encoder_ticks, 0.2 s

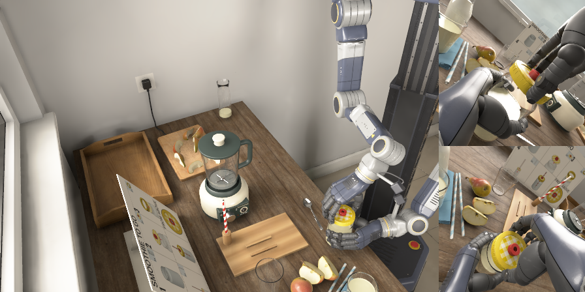R joints -43 22 1 72 -37 -87 79, 473 -4 127, 0 0 -100, 80 -61 0, 66, tips 6 8 124, 24 88 125, 5 90 125, -13 83 122, -27 85 109. L joints 9 13 -33 32 148 -50 -71, 474 -26 63, 11 -98 -17, -99 -10 -7, 56, tips 19 -11 124, 20 -83 124, 4 -82 125, -13 -85 122, -28 -92 108. Torso joints 718. Base. Camera 1275 222 1067, -58 -50 -64, -60 80 -7
1564,2298,2057,2871,1631,1062,2946,66,6,8,124,24,88,125,5,90,125,-13,83,122,-27,85,109,2155,2193,1674,2409,3728,1483,1235,56,19,-11,124,20,-83,124,4,-82,125,-13,-85,122,-28,-92,108,718,0,0,2048

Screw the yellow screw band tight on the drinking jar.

1565,2296,2055,2875,1632,1063,2940,51,24,52,113,20,63,122,4,75,123,-13,76,121,-27,85,109,2160,2189,1673,2418,3722,1487,1240,41,20,-56,111,20,-60,122,4,-68,122,-12,-80,121,-28,-89,109,718,0,0,2048
